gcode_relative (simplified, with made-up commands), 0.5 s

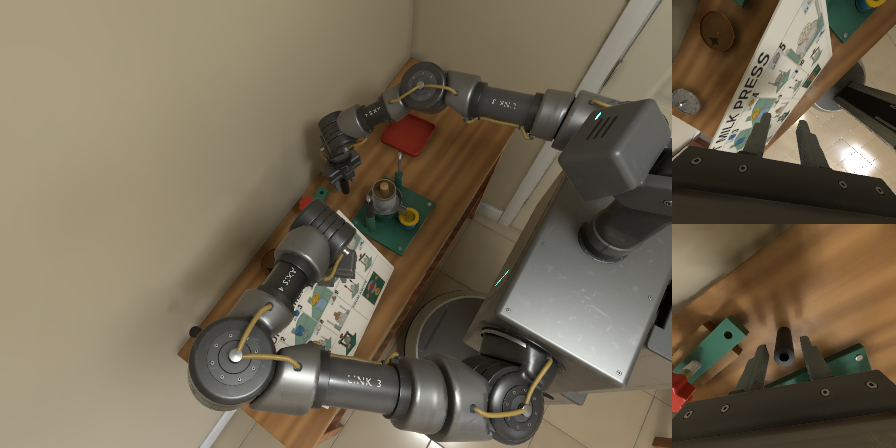R 630 -109 897, 0 0 -100, -31 -95 0, 44. L 425 200 1131, 0 0 -100, -89 -45 0, 35. Base. Camera 191 359 1993, 32 -28 -91, -82 -56 -11

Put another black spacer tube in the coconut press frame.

T1 G91 G1 X-0.4 Y0.0 Z-1.8 A0.0 B0.0 C0.0 S18.5
